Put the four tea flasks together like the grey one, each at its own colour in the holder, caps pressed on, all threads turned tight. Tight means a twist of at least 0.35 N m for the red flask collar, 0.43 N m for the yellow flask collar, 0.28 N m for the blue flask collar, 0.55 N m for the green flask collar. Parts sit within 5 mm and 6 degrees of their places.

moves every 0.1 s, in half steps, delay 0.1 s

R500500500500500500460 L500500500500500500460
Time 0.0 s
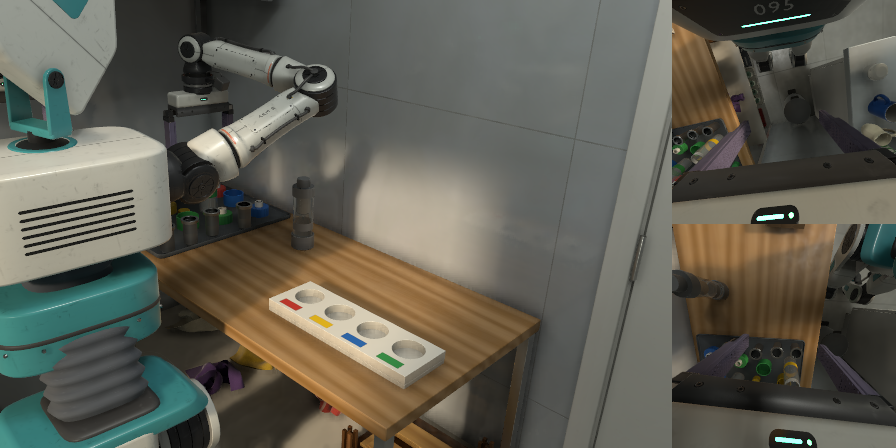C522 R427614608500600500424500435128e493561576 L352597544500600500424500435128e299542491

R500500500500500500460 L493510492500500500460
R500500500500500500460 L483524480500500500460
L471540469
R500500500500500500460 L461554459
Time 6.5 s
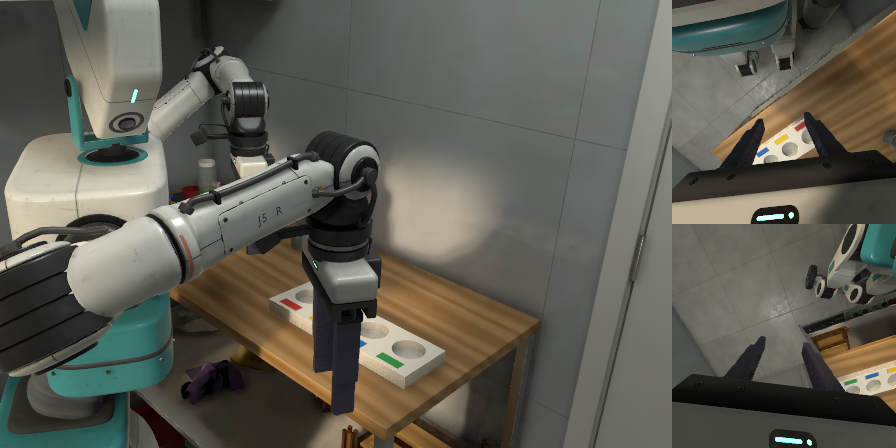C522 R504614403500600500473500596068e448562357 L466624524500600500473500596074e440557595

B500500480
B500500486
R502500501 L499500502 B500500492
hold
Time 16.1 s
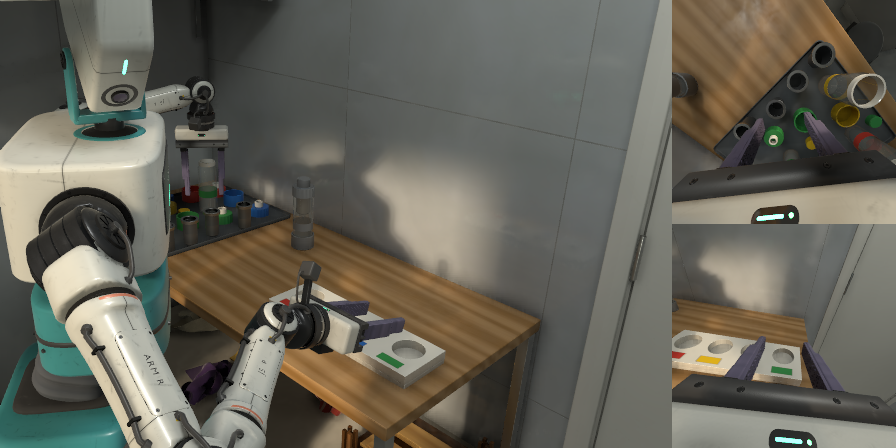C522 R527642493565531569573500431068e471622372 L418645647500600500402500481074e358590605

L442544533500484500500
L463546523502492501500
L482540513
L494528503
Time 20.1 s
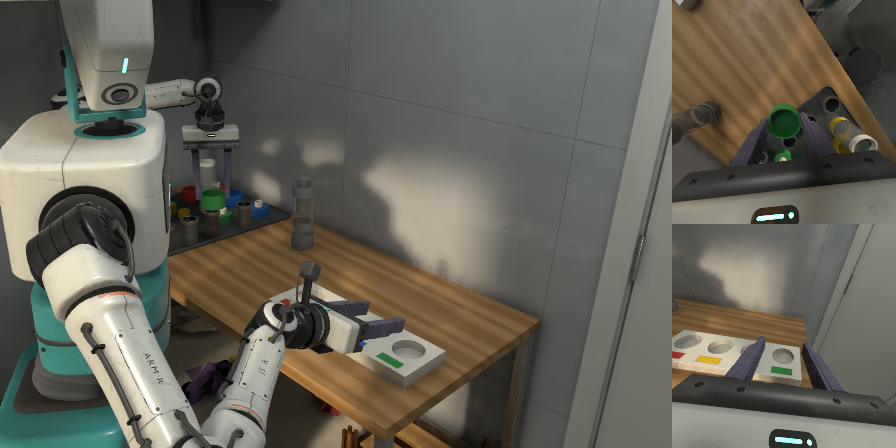C522 R527642493565531569573500431068e471622372 L432638619500600500403500477058e358583606

L576500420
L576502420498504499500
L576502420498506499500
L579502424
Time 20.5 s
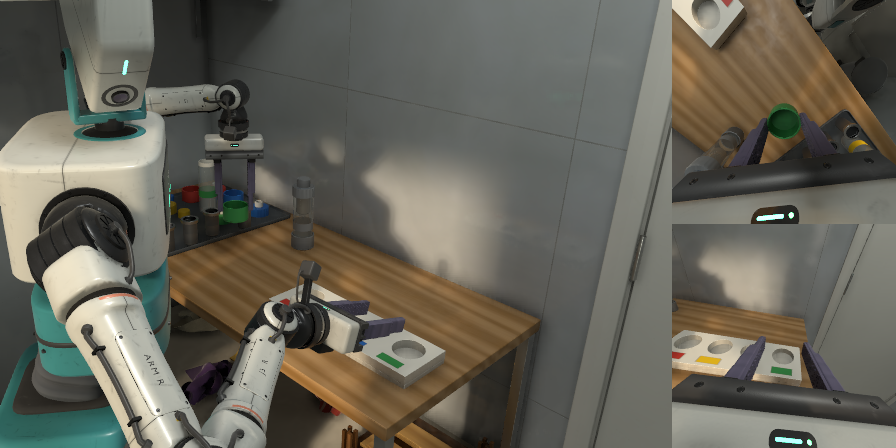C522 R527642493565531569573500431068e471622372 L449638602500600500402500481058e373583614

L579502424500504500500
L579500424500504500500
L579500424498506499500e614496504
L579500424499506497500e612492494
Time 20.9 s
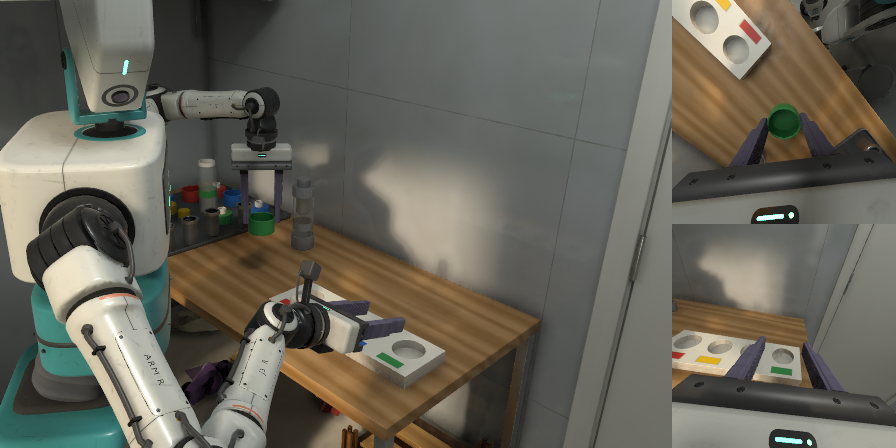C522 R527642493565531569573500431068e471622372 L466638585499600500401499484058e398582619

L579500424499504497500e611494486
L579498424498504499500e609494478
L579498424500504500500
L580500425501506498500
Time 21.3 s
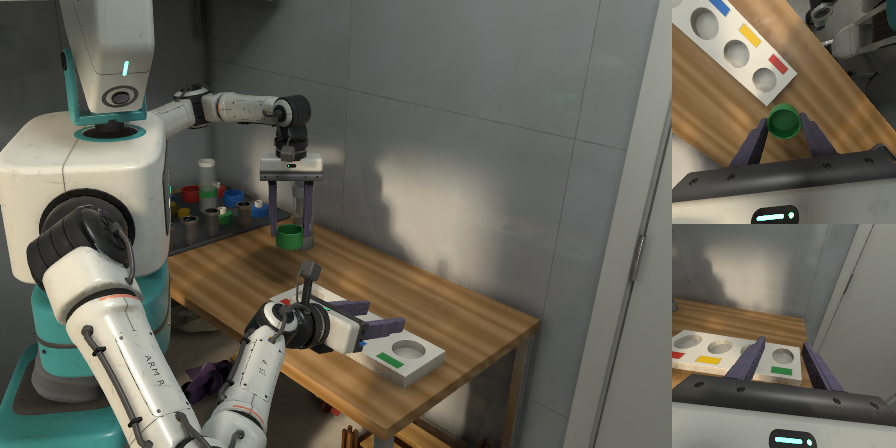C522 R527642493565531569573500431068e471622372 L483638568499600500401499488058e423581616

L579502424499506497500
L579502424499504497500
L579502424499504497500
L577502423498504499500
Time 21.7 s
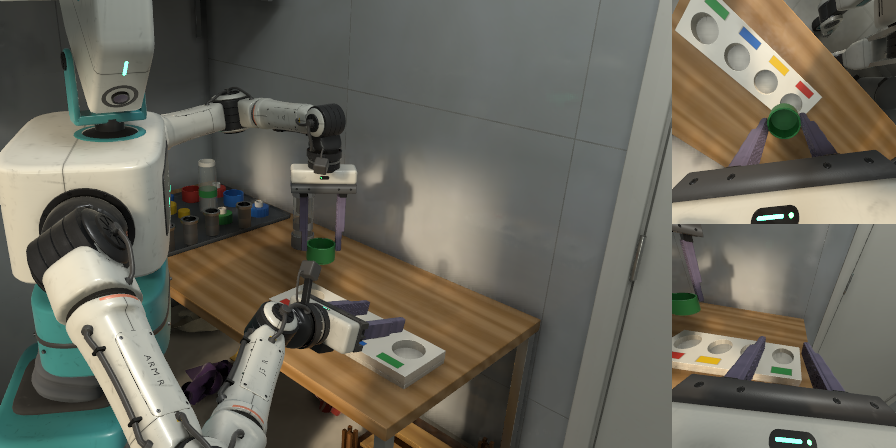C522 R527642493565531569573500431068e471622372 L500638551500600500400500491058e446580605

L577504423500504500500
L577506423501504498500
L575510422499506497500
L575512422
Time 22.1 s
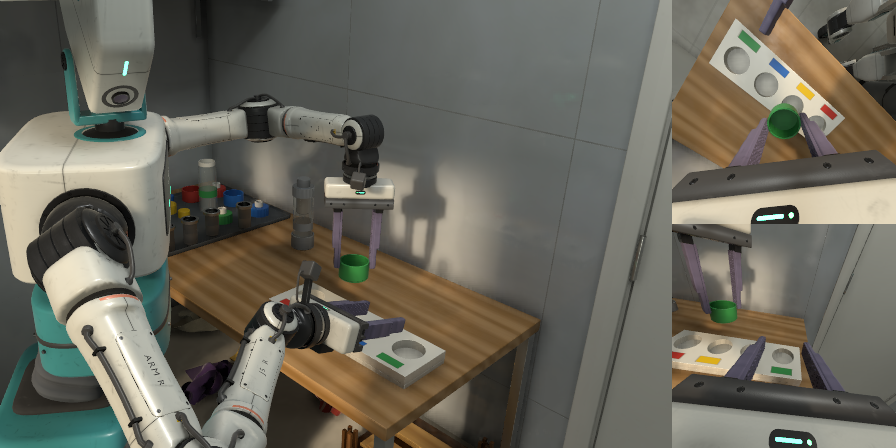C522 R527642493565531569573500431068e471622372 L517639534499600500400499494058e463580589

L573516421499504497500
L572522420
L566528426501504498500
L558534433
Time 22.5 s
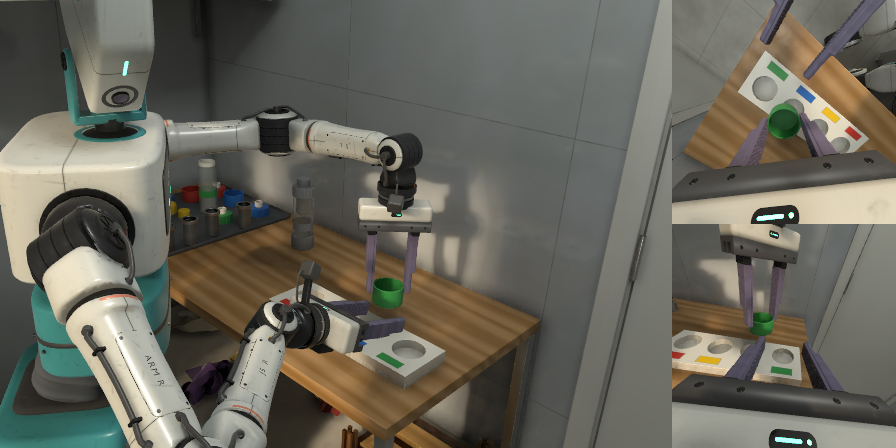C522 R527642493565531569573500431068e471622372 L533644516499600500400499497058e475581567

L544538446499502497500
L531538462
L520534479499502497500
L509526491
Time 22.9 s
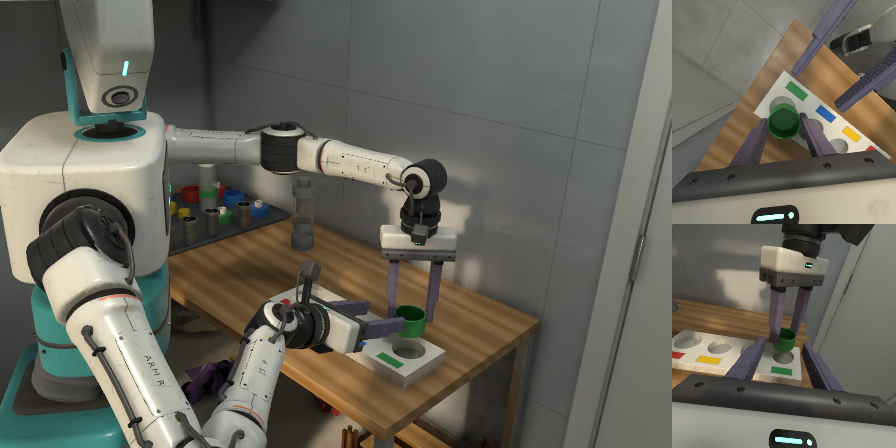C522 R527642493565531569573500431068e471622372 L541651506499600500400499498058e479584548

L504516497
hold
hold
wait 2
L498510499
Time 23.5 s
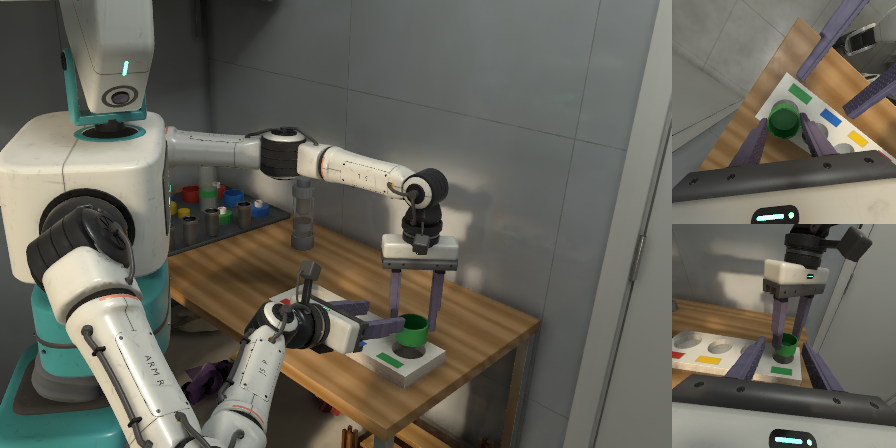C522 R527642493565531569573500431068e471622372 L542654505500600500400500499058e479586546

L496520498
L496524498
L498522499
L500520500
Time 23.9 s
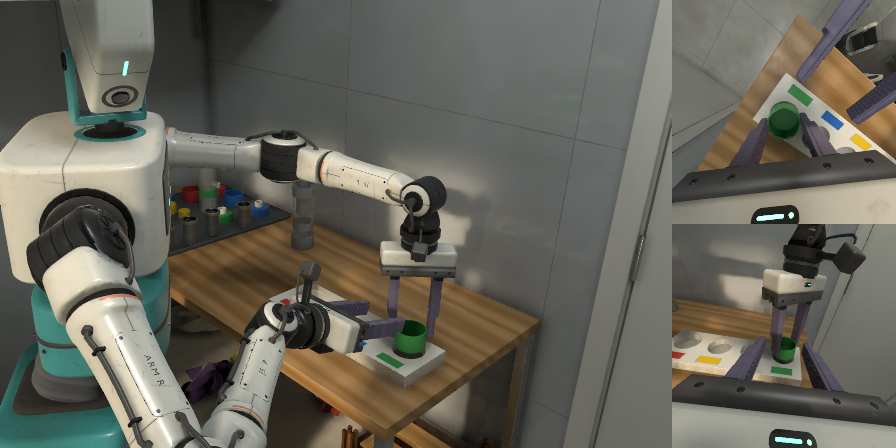C522 R527642493565531569573500431068e471622372 L541658505500600500400500499058e479588546

L500518500
L500518500
L500518500
L500516500
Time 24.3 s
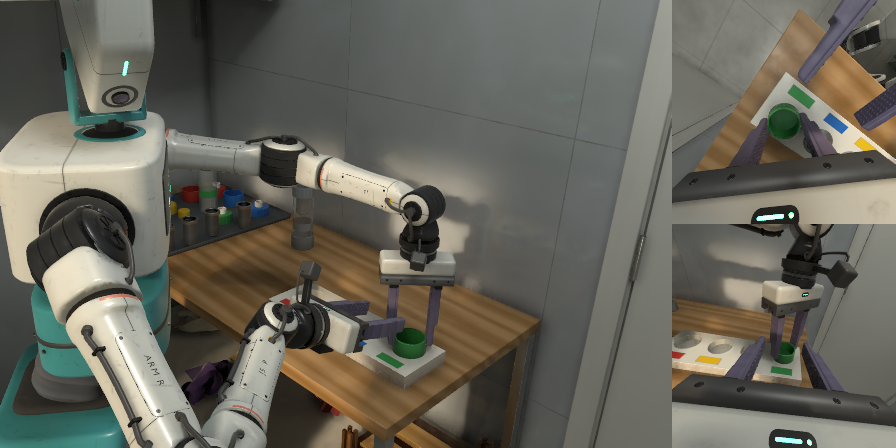C522 R527642493565531569573500431068e471622372 L541663505500600500400500499058e479590546

L500510500
L500504500
hold
hold
L500500500500500500516
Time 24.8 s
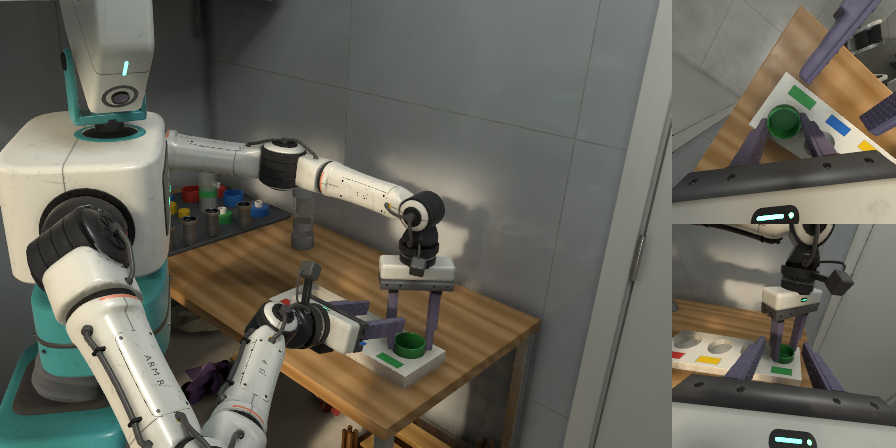C522 R527642493565531569573500431068e471622372 L541664505500600500400500499058e479591546

hold
hold
hold
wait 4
L498476508500498500500
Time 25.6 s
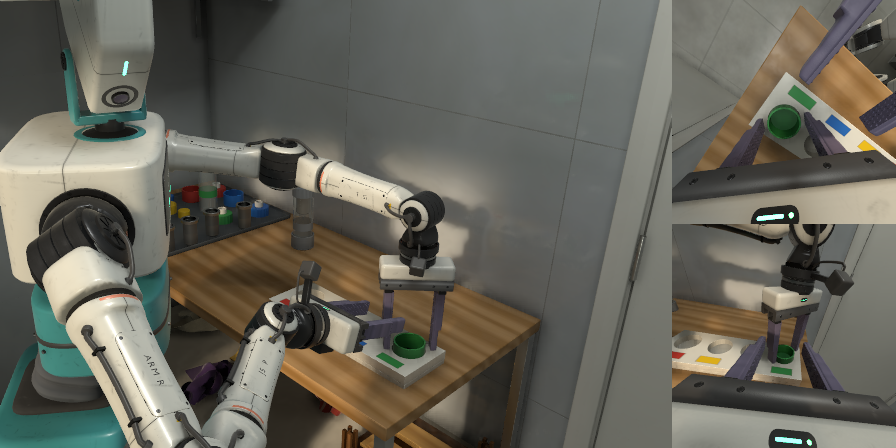C522 R527642493565531569573500431068e471622372 L541664505500600500400500499074e479591546

L491450520
L481440544500496500500
L470446566500492500500
L459456582500492500500
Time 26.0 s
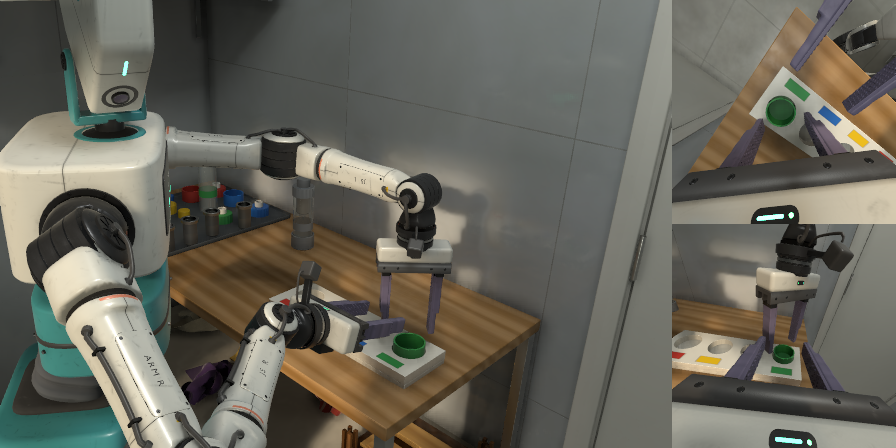C522 R527642493565531569573500431068e471622372 L539656509500600500400500497074e478587554

L451466592499492502500
L446476594499490502500
L441482593501490503500
L438486592501490503500
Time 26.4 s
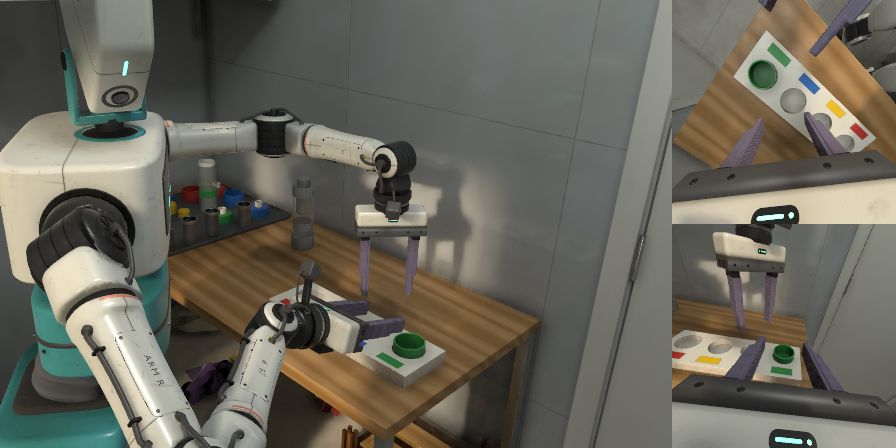C522 R527642493565531569573500431068e471622372 L529648529501600500400501490074e471584577

L436488591499490502497
L434490590499490502500e430492581
L434492590501490503500e429490571
L433494589501490503500
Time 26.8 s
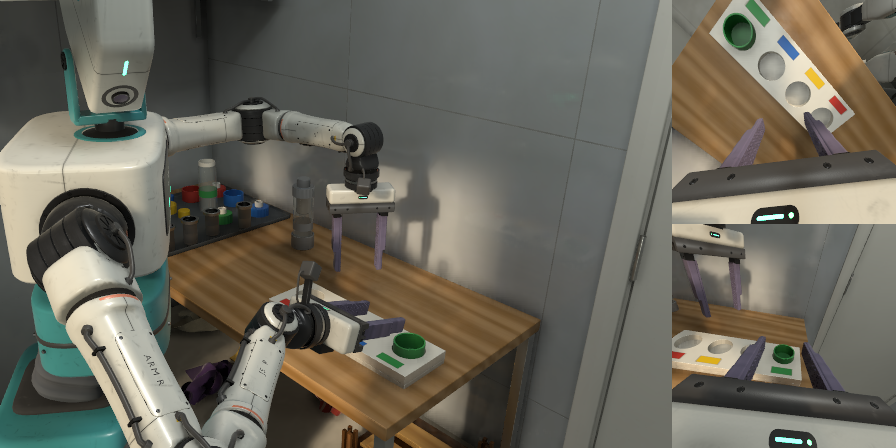C522 R527642493565531569573500431068e471622372 L516645548501600499401501483071e457582596

L431494588501490503500
L431494588499490502500
L431494588499488502500
L430494585502488501497
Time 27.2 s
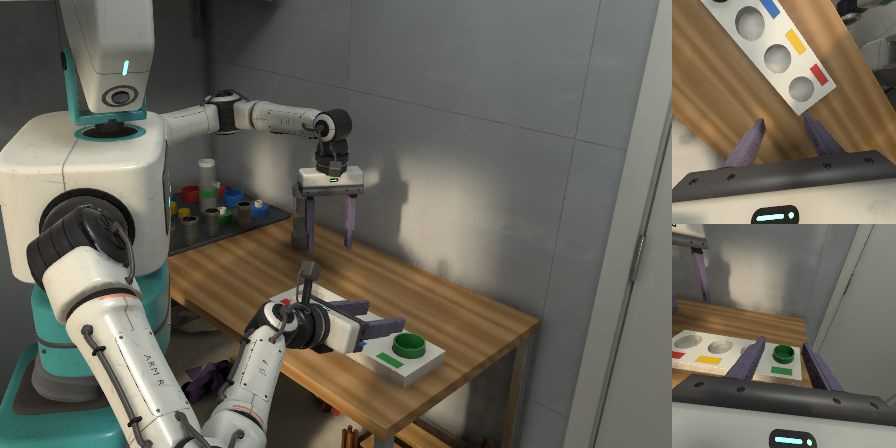C522 R527642493565531569573500431068e471622372 L501644568501600499403501475071e438582610

L429494582502490501500
L428494584501490503500
L427492586501488503500
L430492585499488502500
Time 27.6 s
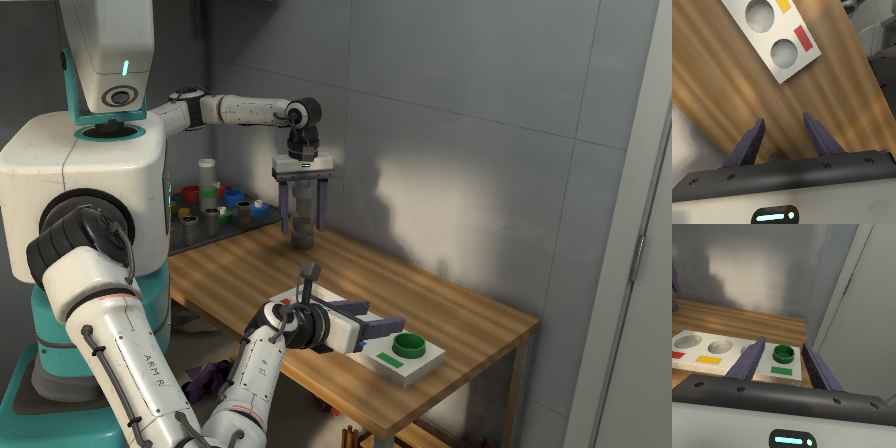C522 R527642493565531569573500431068e471622372 L485642587501600500406501467071e417583618

L430492585500490500500
L430490585502490501500
L428490584502488501500
L430488585502488501500
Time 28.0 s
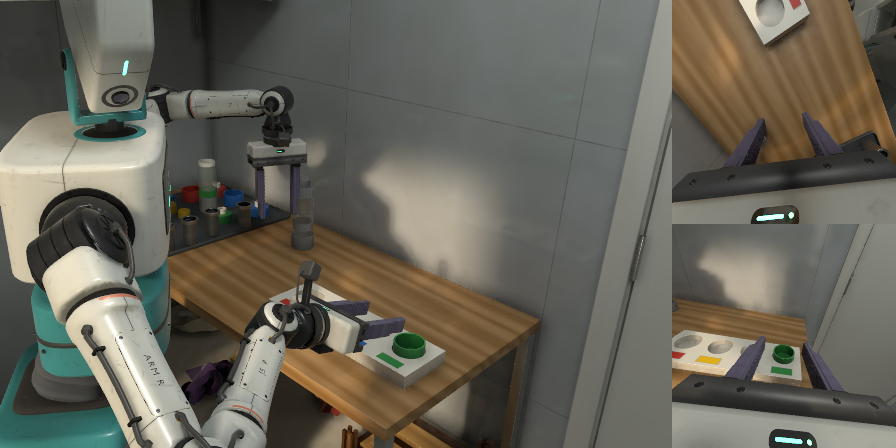C522 R527642493565531569573500431068e471622372 L470640605501600500409500459068e396583619

L430488585499488502500
L430486585499490502500
L432486586502490501500e448504486
Re504494500 L433484584502490501500e457508486
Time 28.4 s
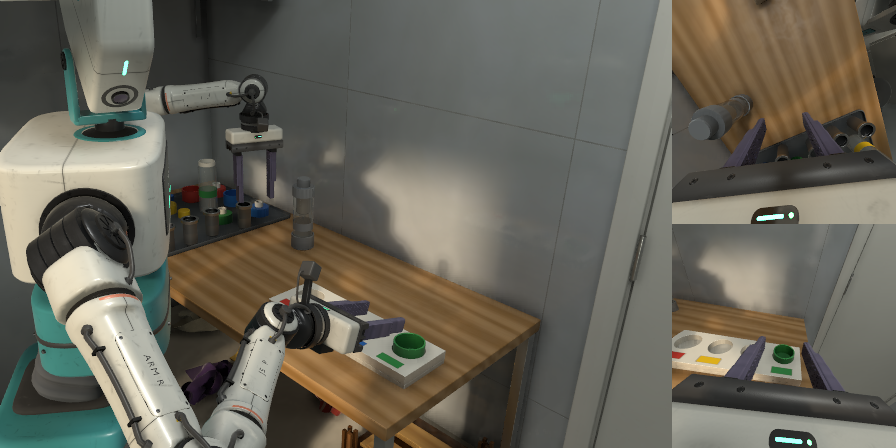C522 R527642493565531569573500431068e471622372 L454637624500600499412500452068e380582616

L434484587502490501500e468506488
L435484588502490501500e475502491
L435482588502490501500e485502494
L437478589502490501500
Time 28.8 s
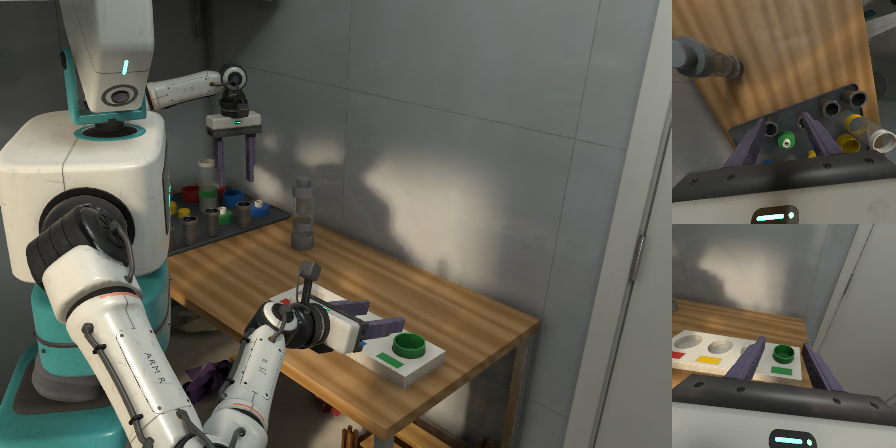C522 R527642493565531569573500431068e472621372 L440634643500600499416500445068e373584614

L439480590502490501500
L442480592502490501500
L444478593502492501500
L450480591502492501500
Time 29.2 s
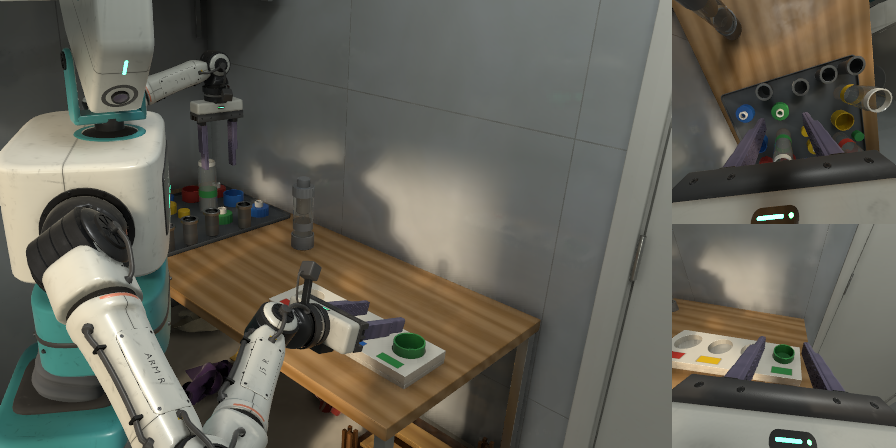C522 R527642493565531569573500431068e472621372 L426629663501600499421500439068e373583614

L457484586504492502500
L468494574
L478504559502498501500
L487512538
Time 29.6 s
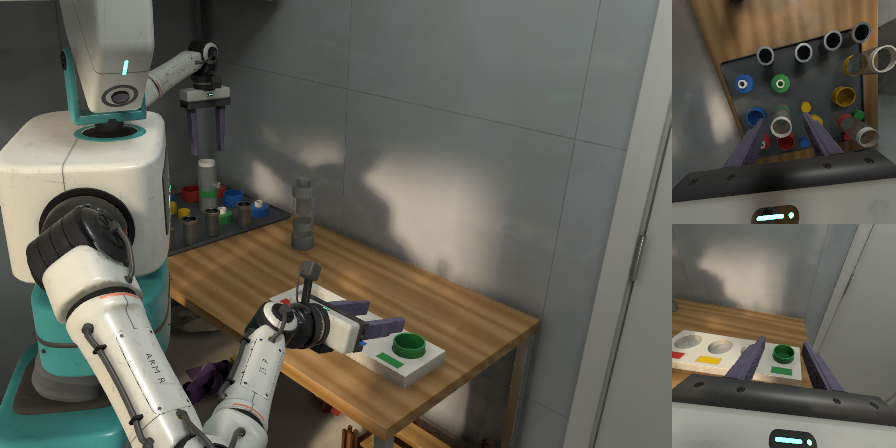C522 R527642493565531569573500431068e472621372 L416626681501600499424500435068e384581617

L495518522504500502500
L499512511
L503504504
hold
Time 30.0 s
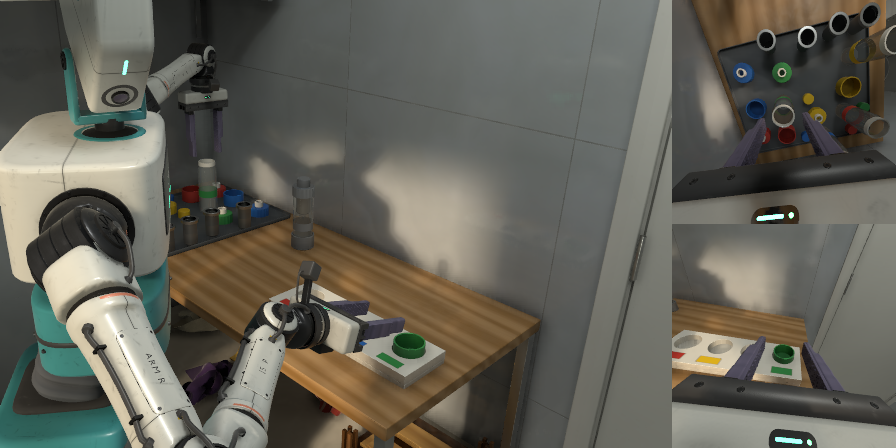C522 R527642493565531569573500431068e472621372 L414629686500600500424500435068e389581618

hold
hold
L503518499
L504540497
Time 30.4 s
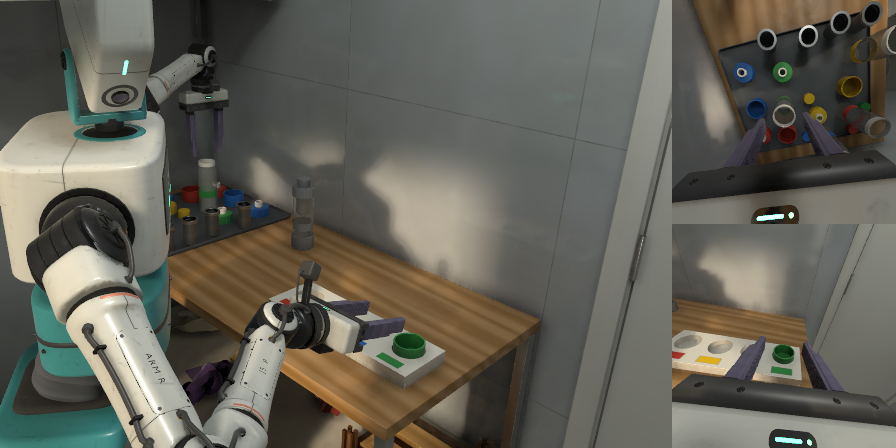C522 R527642493565531569573500431068e472621372 L414629686500600500424500435068e389581618

L501558498
L498568499
L500570500
L500566500
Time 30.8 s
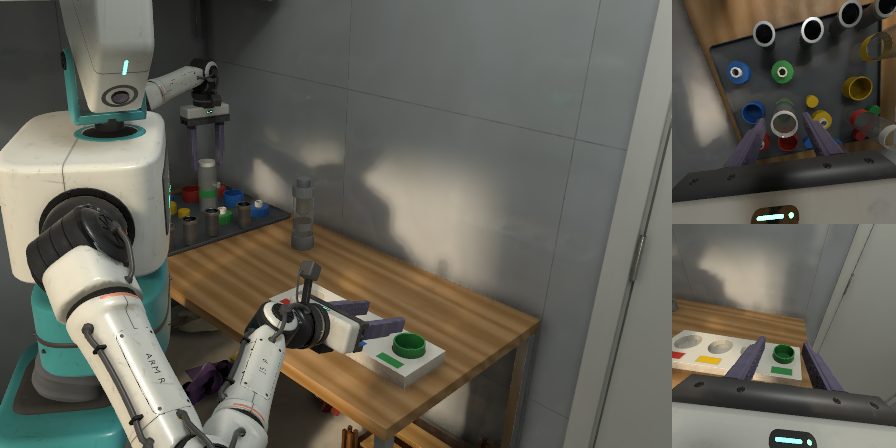C522 R527642493565531569573500431068e472621372 L414641686500600500424500435068e385582617

L502554501
L500540500
L500520500
hold
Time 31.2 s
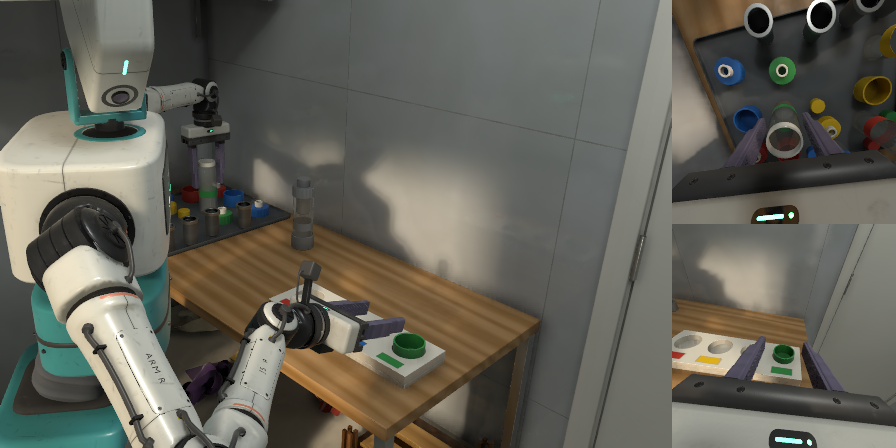C522 R527642493565531569573500431068e472621372 L415653686500600500424500435068e384583617

L500500500
L500500500500500500471
hold
hold
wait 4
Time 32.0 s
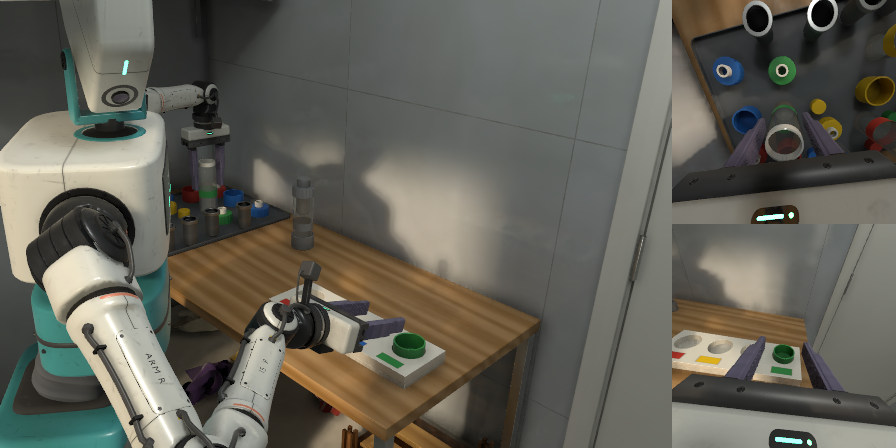C522 R527642493565531569573500431068e472621372 L415654686500600500424500435068e384583617

hold
hold
hold
L504476493
L508450484500502500500
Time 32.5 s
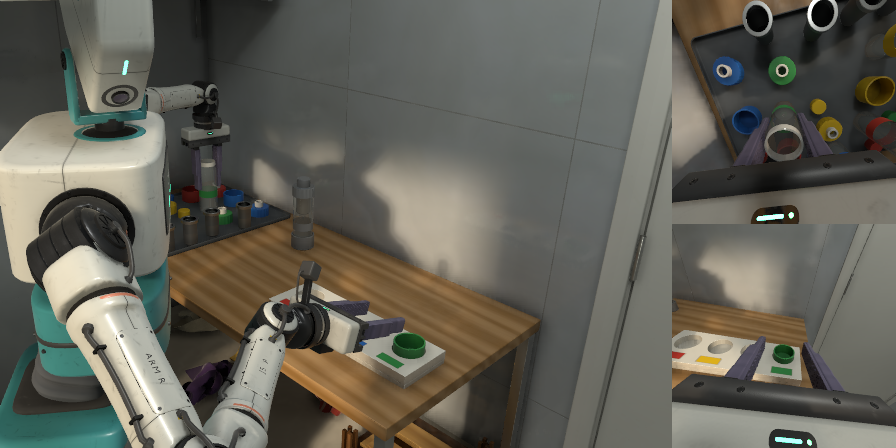C522 R527642493565531569573500431068e472621372 L415654686500600500424500435051e384583617

L514436469500504500500e472498494
L523436451500506500500e465500493
L532442435500506500500e463500489
L539452421498508499500e466502491
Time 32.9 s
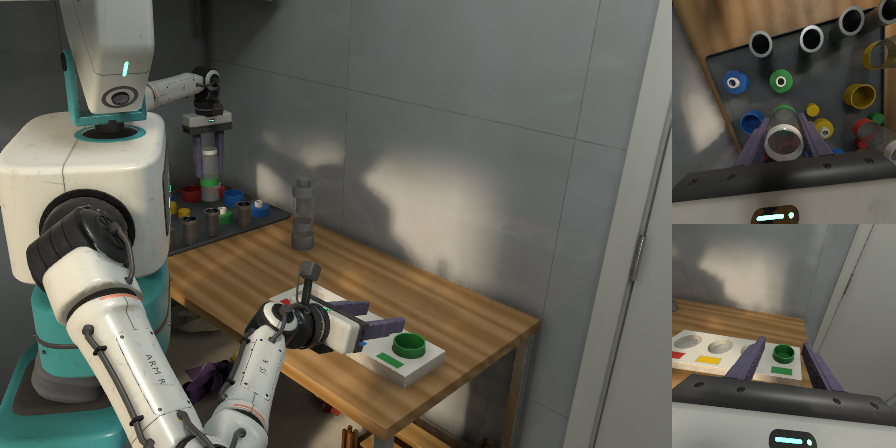C522 R527642493565531569573500431068e472622372 L418642679500600501422501437051e378582616

L546460413497508501500
L552466410497510501500
L556474407498510499500
L557480406496510498500
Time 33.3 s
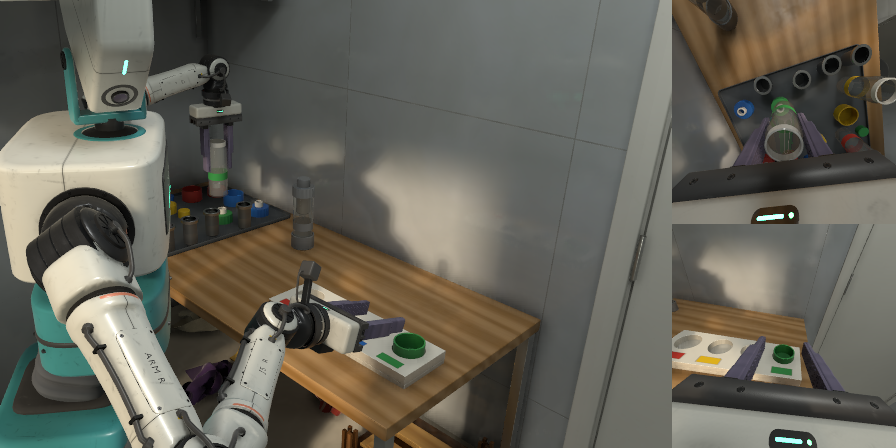C522 R527642493565531569573500431068e472621372 L427632662499600501419500442051e372582613

L556484407496510500500
L559486407497510501500
L561490406498510499500
L562492408498510499500
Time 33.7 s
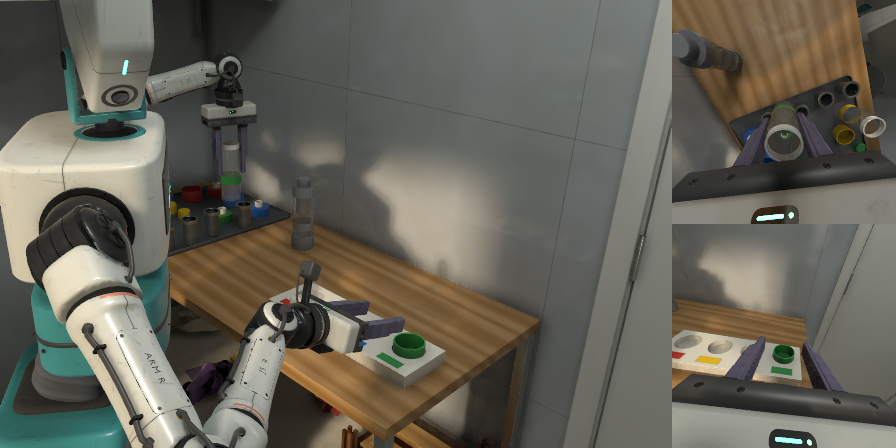C522 R527642493565531569573500431068e472621372 L440628641500600501415500448051e373582614

L562494408498510499500
L562496408497510501500
L564496409497510501500
L563496411498512499500
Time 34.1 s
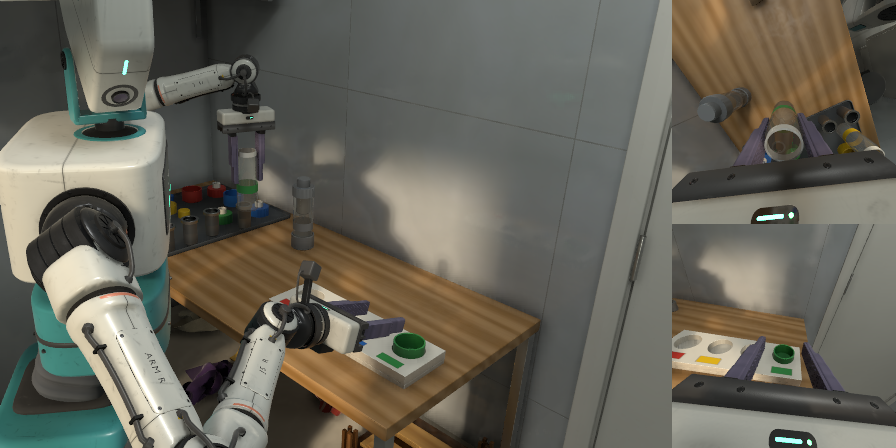C522 R527642493565531569573500431068e472621372 L453627621500600501411500455051e381581616

L563498411498512499500
L563498411498510499500
Re500500500 L565500412498510499500e581494505
L565500412498510499500
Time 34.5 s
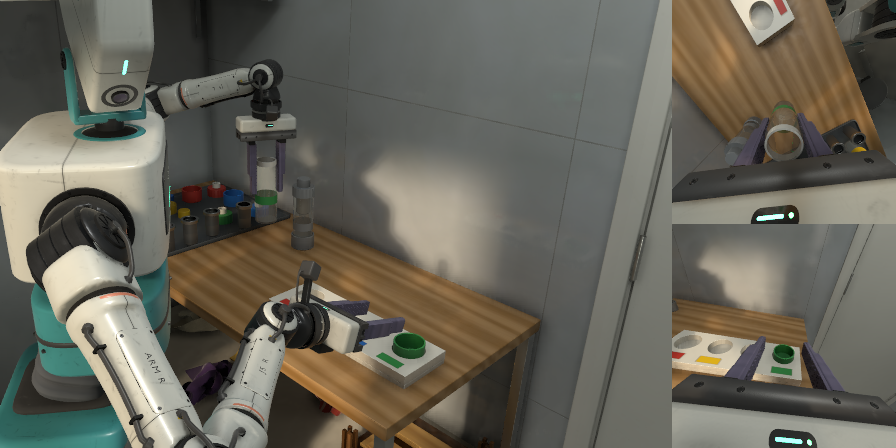C522 R527642493565531569573500431068e472621372 L467626602500600501407500462051e398582619

L564498414498512499500
L564500414498512499500
L565500415500510500500
L566500413501510498500
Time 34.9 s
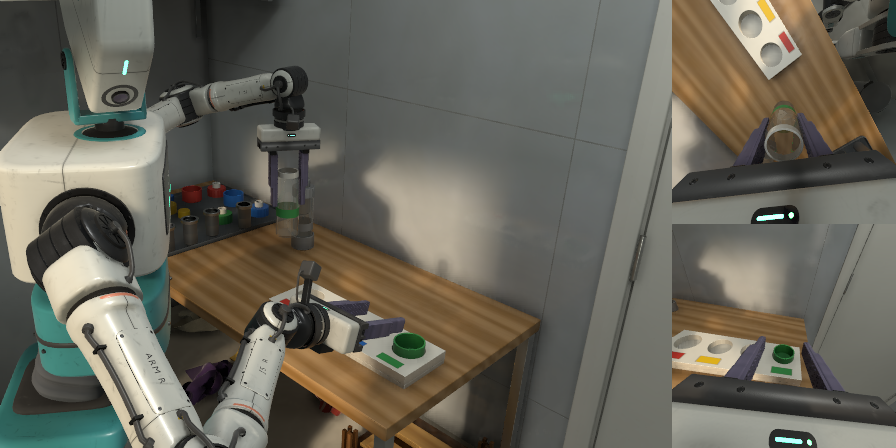C522 R527642493565531569573500431068e472621372 L481626583500600500405500470051e418581617

L566500413499510497500
L565500415498510499500e588486458
L565500415498510499500e585474450
L568498414499510497500e582474444
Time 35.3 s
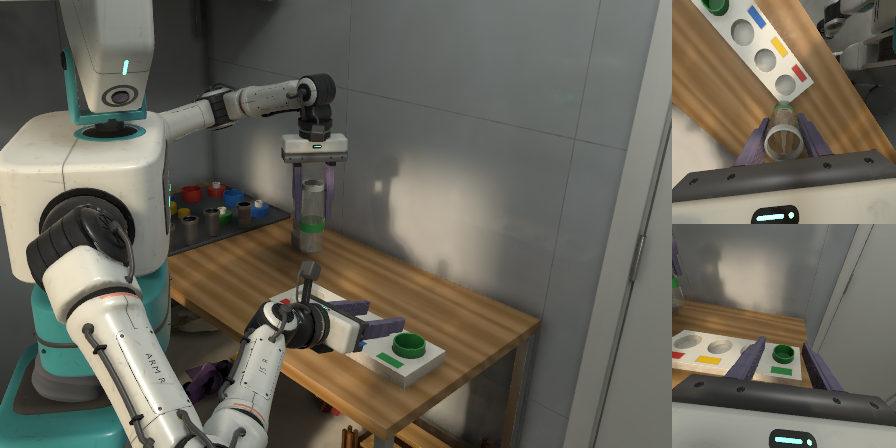C522 R527642493565531569573500431068e472621372 L495627564499600500403499477051e439579609

L567498416501510498500e577484439
L567500416501510498500e574490433
L567500416498510499500e572492425
L567498416498510499500
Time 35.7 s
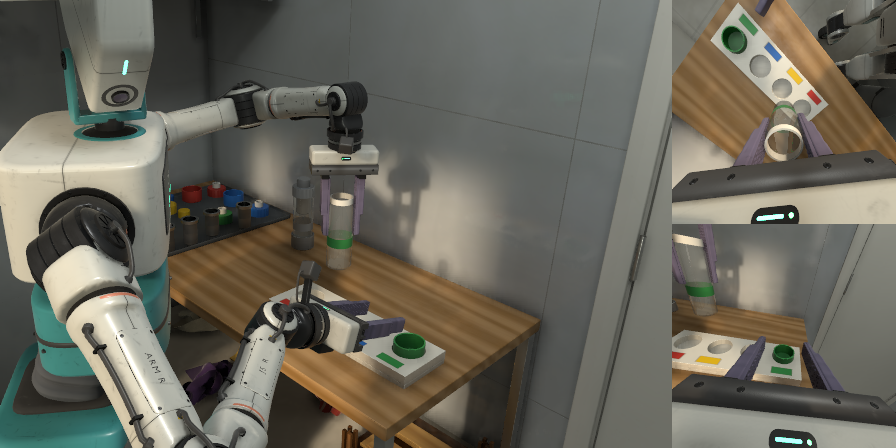C522 R527642493565531569573500431068e472621372 L510627545499600500401499485051e457575595

L567498416499510497500
L567498416499510497500
L567502416499508497500
L568506418499508497500
